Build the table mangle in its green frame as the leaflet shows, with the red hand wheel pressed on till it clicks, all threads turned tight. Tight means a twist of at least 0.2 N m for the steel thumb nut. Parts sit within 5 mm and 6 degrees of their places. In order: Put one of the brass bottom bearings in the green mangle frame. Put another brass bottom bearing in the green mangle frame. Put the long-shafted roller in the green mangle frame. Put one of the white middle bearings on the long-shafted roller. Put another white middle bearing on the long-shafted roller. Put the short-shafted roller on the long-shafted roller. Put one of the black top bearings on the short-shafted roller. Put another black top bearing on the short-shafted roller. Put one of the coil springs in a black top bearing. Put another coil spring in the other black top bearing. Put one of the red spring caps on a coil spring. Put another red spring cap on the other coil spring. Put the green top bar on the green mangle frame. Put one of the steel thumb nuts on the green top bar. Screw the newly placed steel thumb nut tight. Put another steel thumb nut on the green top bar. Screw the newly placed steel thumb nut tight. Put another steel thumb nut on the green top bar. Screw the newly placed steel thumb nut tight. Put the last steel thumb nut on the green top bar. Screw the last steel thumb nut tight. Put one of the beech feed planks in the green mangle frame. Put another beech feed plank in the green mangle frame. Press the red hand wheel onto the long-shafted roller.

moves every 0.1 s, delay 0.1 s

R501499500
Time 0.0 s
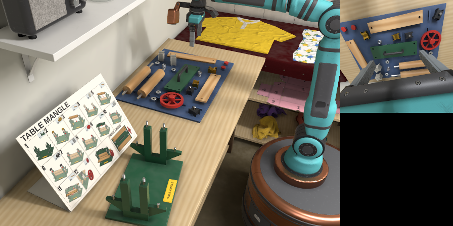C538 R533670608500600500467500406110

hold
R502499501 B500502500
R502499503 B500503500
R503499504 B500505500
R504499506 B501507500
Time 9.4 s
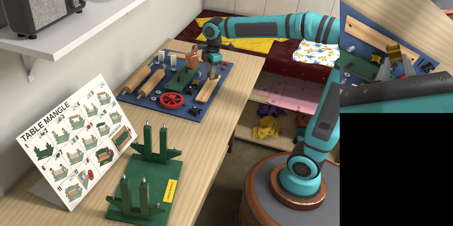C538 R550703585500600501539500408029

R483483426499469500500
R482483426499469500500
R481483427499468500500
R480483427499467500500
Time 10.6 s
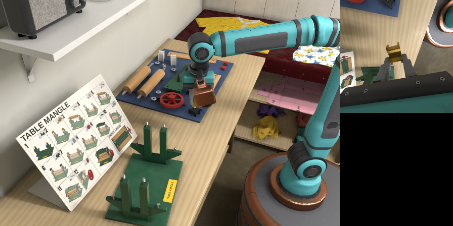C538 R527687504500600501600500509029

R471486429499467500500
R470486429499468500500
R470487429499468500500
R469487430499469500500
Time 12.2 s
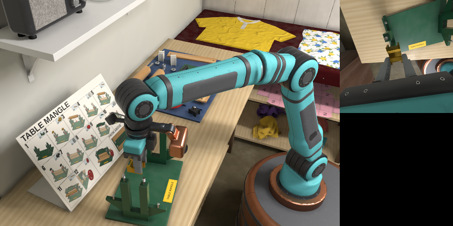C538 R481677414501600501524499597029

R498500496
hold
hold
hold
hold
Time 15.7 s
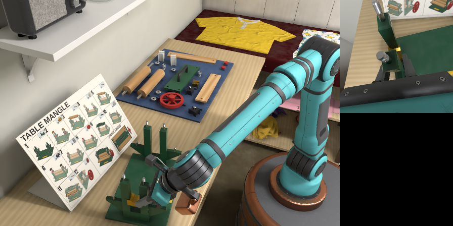C538 R480710413435574515522500598029

R501519501
R501514501
R501507501
hold
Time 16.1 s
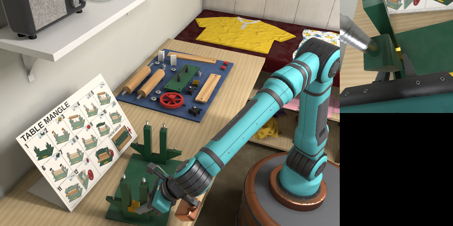C538 R480717413434574515522500598029

hold
hold
R501498500500500500514
hold
hold
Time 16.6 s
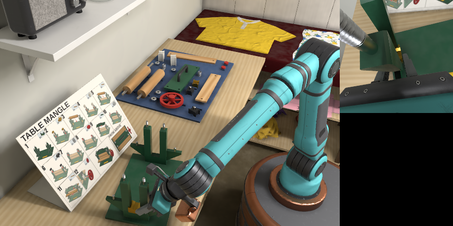C538 R480717413435574515522500598043

R501499501
R502497501
R506489500
R511480498
R517469497
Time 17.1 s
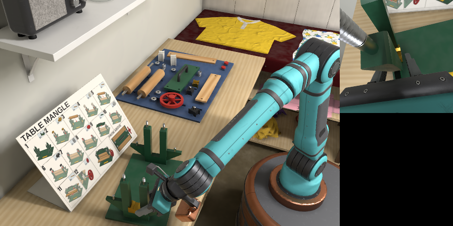C538 R480717413435574515522499598043

R521462496
R522458496
R523459497
R521465506498502499500
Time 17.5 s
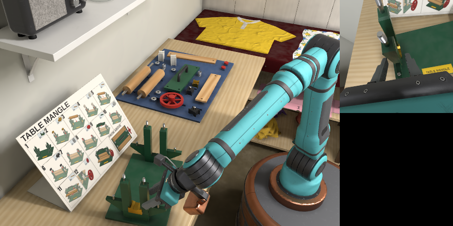C538 R487705412435574515522500598043

R521471519496504498500
R522478537494506498500
R523483552493507497500
R522489561492509497500
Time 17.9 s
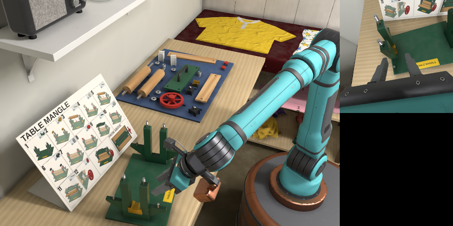C538 R494694417436576514525503597043

R521493564491510496500
R519497565491511496500
R519498566491512495500
R518499566491512495500
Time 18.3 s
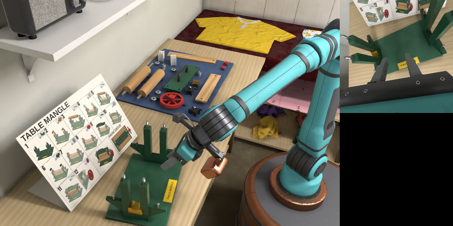C538 R501692439441580513536512592043

R518500566490513495500
R517501566490514495500
R517502566490514494500
R517503566491515494500
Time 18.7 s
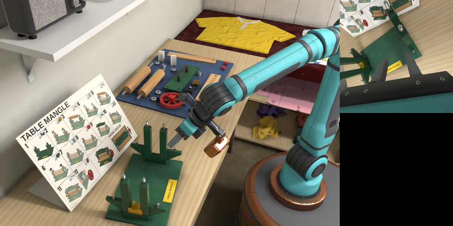C538 R507692463448585511551520584043

R517504566491515494500
R517503566491516494500
R516504566491516493500
R515504566491517493500
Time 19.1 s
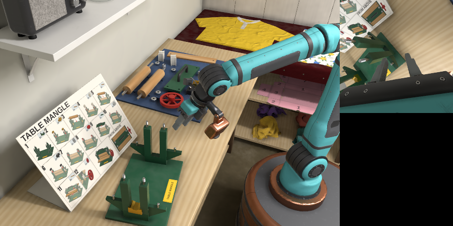C538 R513694486457590509567525570043

R515506566492517493500
R516507566493517493500
R516507566493517493503
R515506566494517493500
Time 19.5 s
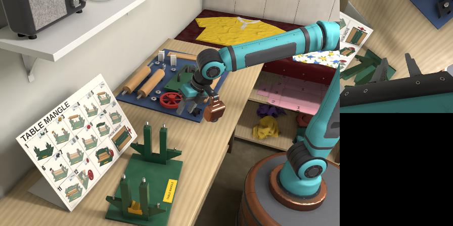C538 R518696513468594507583525550043

R514507566494518493500
R514507566495518493500
R515508566495517493500
R515508567496516493500
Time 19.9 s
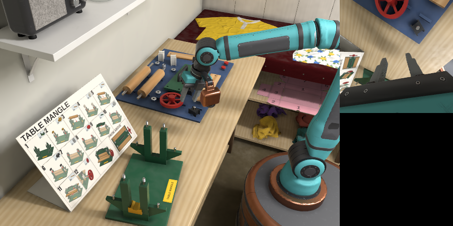C538 R523699533476597505593521531046

R514509567496516493500
R513510566497516493500
R514511566497516493500
R514511566498515493500
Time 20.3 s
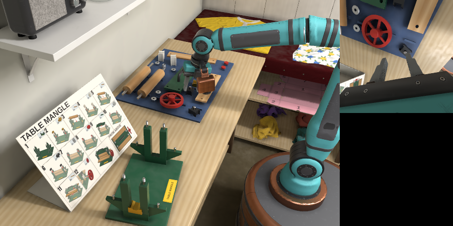C538 R527702557485599503598515511046

R513512566498514493500
R513513565499514494500
R512515564499513494500
R512516561499512495500
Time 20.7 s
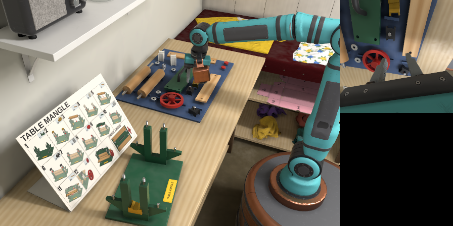C538 R532707580493600501600507493046

R511517556499510495500
R508517543500507496500
R505515528501505497500
R503510513
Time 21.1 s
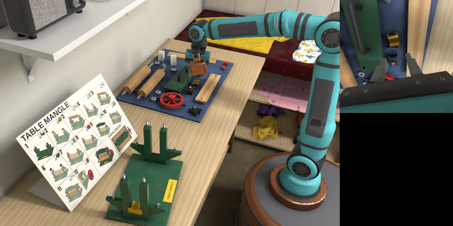C538 R536713600499600499598501480046

hold
R501500500
hold
hold
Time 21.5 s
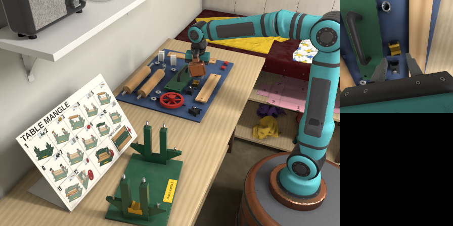C538 R536716604500600500598500478046

hold
R500499499
R499499498
hold
R500499498
hold
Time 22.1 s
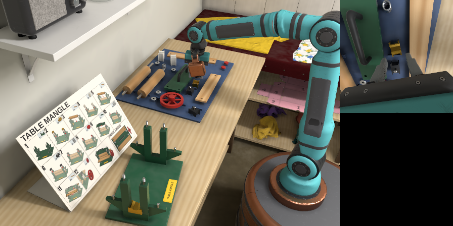C538 R536716603500600500598500478046

hold
R501506499
R501515499
R500522499
R500523499
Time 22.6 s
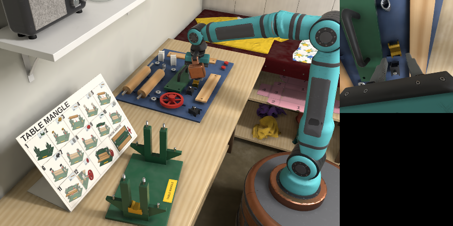C538 R536719603500600500598500478046

R500520499
R501516499
R501509499
hold
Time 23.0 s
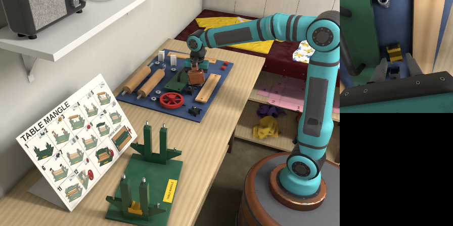C538 R536726603500600500598500478046

hold
R500499499500501500471
hold
hold
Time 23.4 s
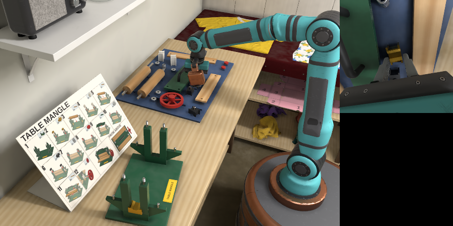C538 R536727603500600500597500477029

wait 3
R501489500
R500480498500499500500
R499471492500497500500
R495469483500495500500
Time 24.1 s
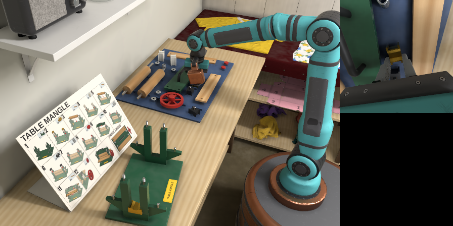C538 R536723603500600500597500478029

R491468469500491500500
R487468457500487500500
R484468447500484500500
R482470443500482500500
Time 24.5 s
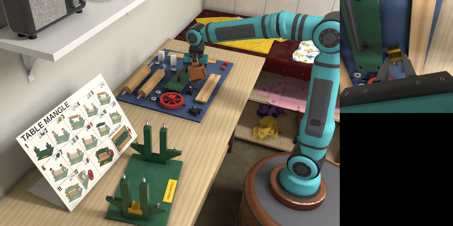C538 R533714594500600500599500487029

R481471441500481500500
R481473441499479500500
R481474441499478500500
R482475442499477500500
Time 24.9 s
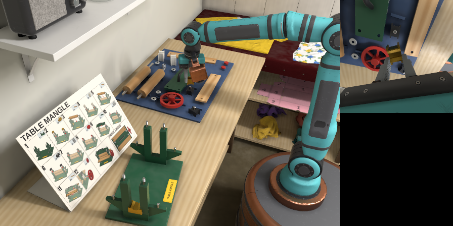C538 R526704574501600501599499510029

R482476443500477500500
R482477444500478501500
R482478444499478501500
R483479445499478500500
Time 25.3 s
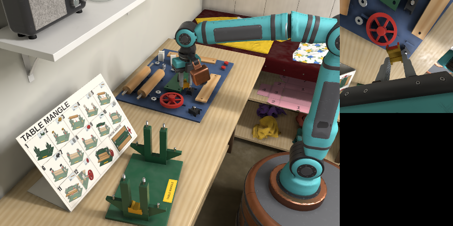C538 R520696553501600501593499537029

R483480445499477500500
R483481445500477500500
R482481444500477500500
R482480443500477500500
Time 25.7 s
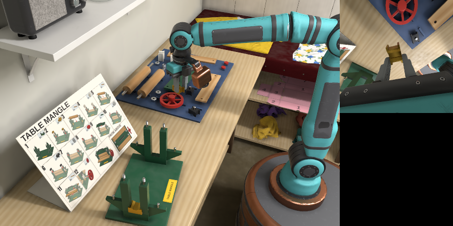C538 R513688531500600501577499564029

R481480442499477500500
R481481441499478500500
R481482440499478500500
R481482439500479501500
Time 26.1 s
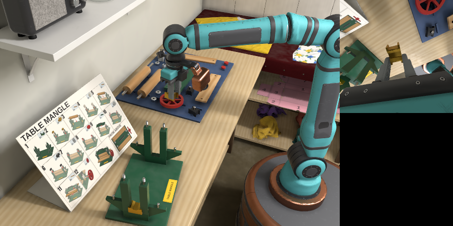C538 R507682513501600501559499581029

R481484438499480501500
R481485439499481501500
R481489441499483500500
R483493446500486500500
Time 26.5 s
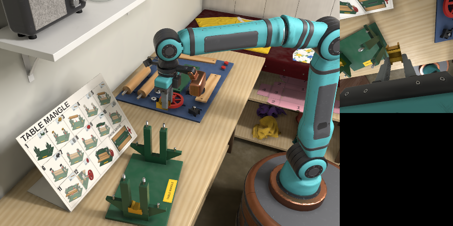C538 R500677491500600500537500593029

R487500459500490500500
R492505473500493500500
R497505488499496500500
hold
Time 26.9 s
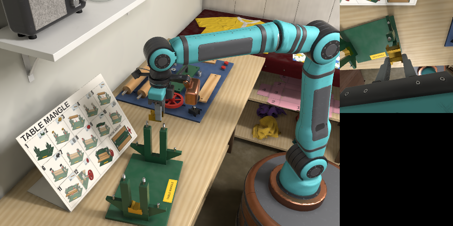C538 R494677474501600501522499597029

R501498500
hold
hold
hold
hold
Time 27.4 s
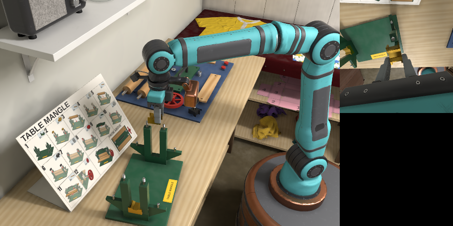C538 R494678474501600500521500598029

R502498501
R502498502
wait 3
R501507501501500502508
R501515501
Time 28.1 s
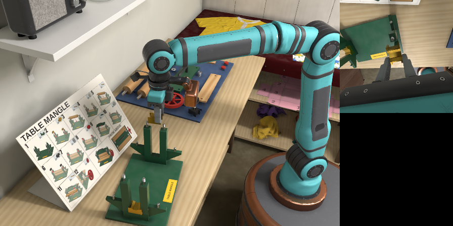C538 R494678474501600500521500598029

R502520501501501502500
R502518501
R502516501
R501514500500500501500
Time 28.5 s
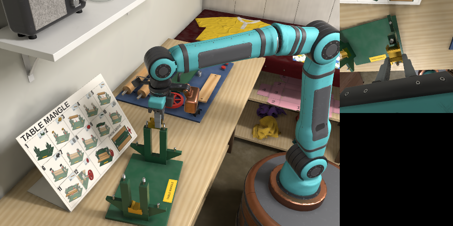C538 R495685474499600501522499597029

R501514500501500504500
R501515500502500508500
R501513501503500514500
R501512501504500519500
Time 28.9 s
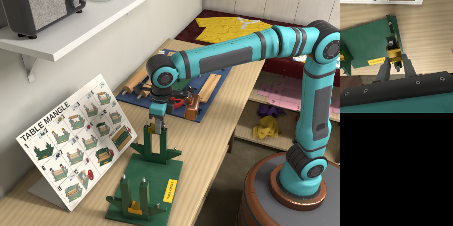C538 R494690474495600502522499597029

R501510501504499522500
R501511501505499523500
R500511500505500523500
R500511501505500523500
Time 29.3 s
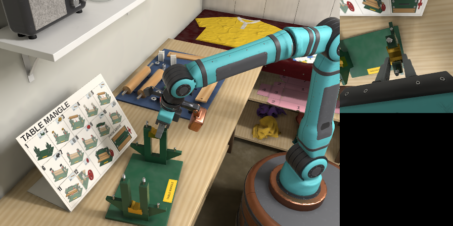C538 R494696474467594508522499598029

R501511501505500523500
R501511501505500522500
R501513501504500519500
R501517500503500515500
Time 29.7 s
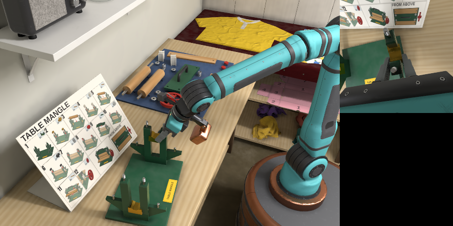C538 R494700474443581514522499598029

R502522500
R502526500501500504500
R502527500
R502527501
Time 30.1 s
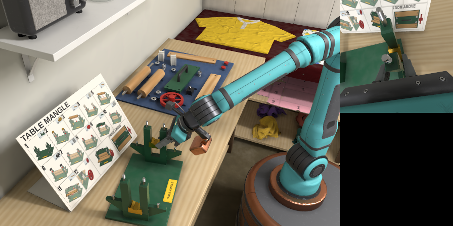C538 R494707474435574515522500598029

R502522501
R501516501
R501507500
hold
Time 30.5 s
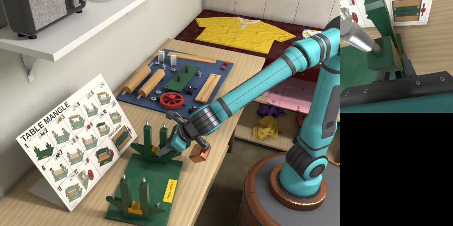C538 R494716474435574515522499598029

hold
R502498501
hold
R501499501500500500514
hold
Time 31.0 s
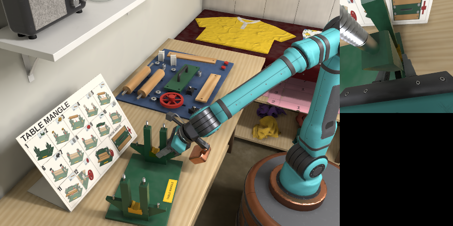C538 R494717474435574515522499598029

R501498500
hold
R502497500
R506490500
R511480499
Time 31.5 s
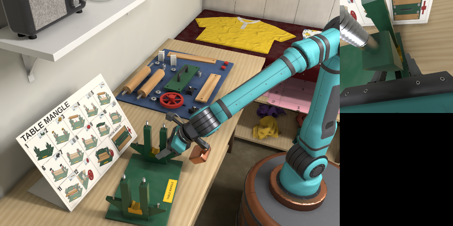C538 R494717474435574515522499598043

R517468497
R521462496
R523459496
R523459497498501500500
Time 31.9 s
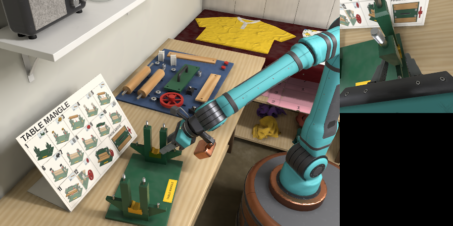C538 R500707473435574515522499598043

R522462506496503500500
R521468519493505499500
R518475539490508498500
R514482553487510497503
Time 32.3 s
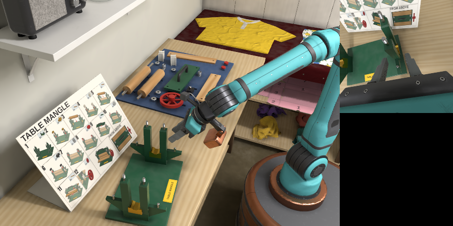C538 R506695475436575514525503597043

R508489563485513496500
R504493565484514496504
R499497564484515496500
R496499562484515495503
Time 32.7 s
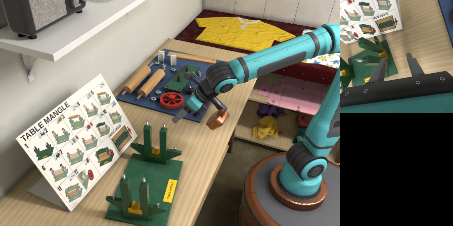C538 R509690498442581508541520589049

R493501560484515495500
R491503557484516494504
R489504555485516494500
R488504553486516494500
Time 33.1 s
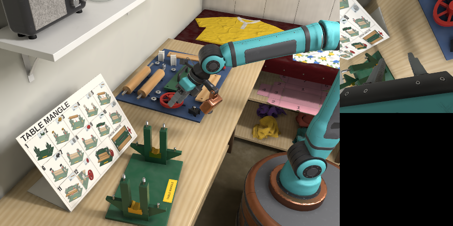C538 R507691517447585502556533576056

R487503552486516494500
R487504550486517493506
R486504549486517493500
R485505549487517492503
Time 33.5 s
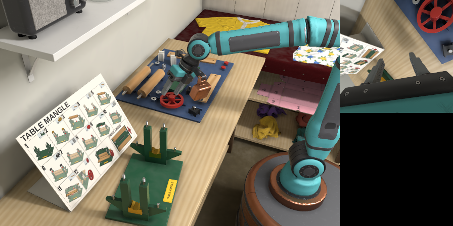C538 R502693537455589495574540554062

R484505549487517492500
R483506549488517492503
R482506548488517492500
R482506548488517492500
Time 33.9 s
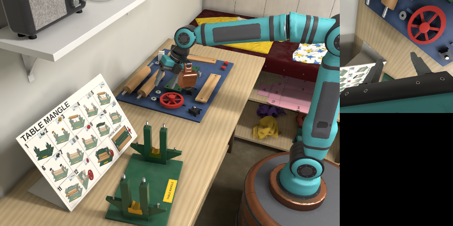C538 R496695553462592490586539533068

R480507549489517491500
R479507549489517491500
R477508549490517490500
R476508550490518490500
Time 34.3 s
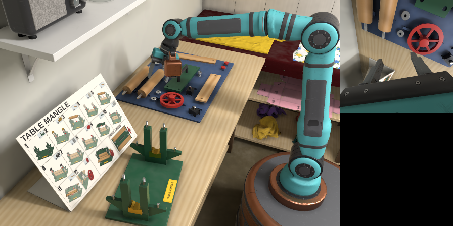C538 R488698572471594482595531506068

R475509551490518490500
R473510553490518490500
R471511554491517490500
R469513555492516489500
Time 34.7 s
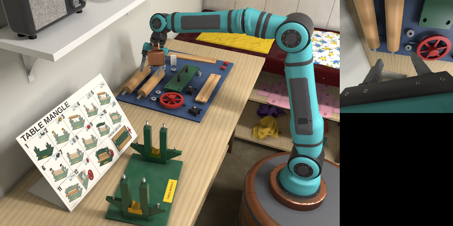C538 R480701588477595477597519484068

R469515551493514490500
R471516546494513491500
R478516534496510494500
R485514522497507496500
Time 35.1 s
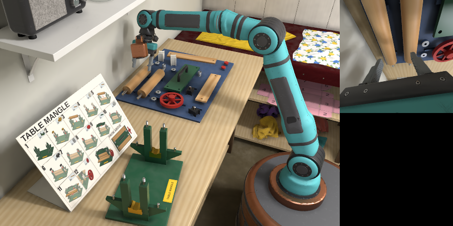C538 R468707607485595471594504465068

R493509510
hold
hold
hold
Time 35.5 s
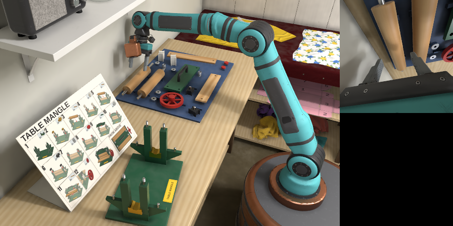C538 R464711613487594469591499459068

hold
hold
R500499498
R499499497
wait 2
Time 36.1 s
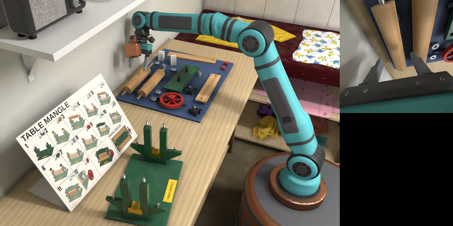C538 R464711613487594469591500460068

hold
R501508499
R501519499
R501529499
